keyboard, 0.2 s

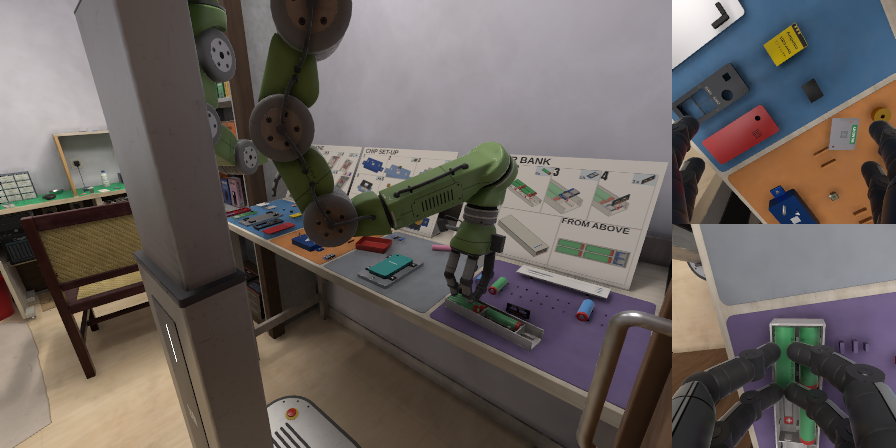R 248 361 553, -11 99 -8, 81 14 57, 4, tips 18 -10 147, 18 10 147, -18 7 147, -18 -9 147. L -178 272 1160, 0 100 0, 99 0 15, 126, tips 18 74 147, 18 -74 147, -18 -74 147, -18 74 147. Base. Camera 409, -2 34 94, 100 6 0

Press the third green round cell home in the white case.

R> x4 middle 0 0 -1 ring 0 0 -1
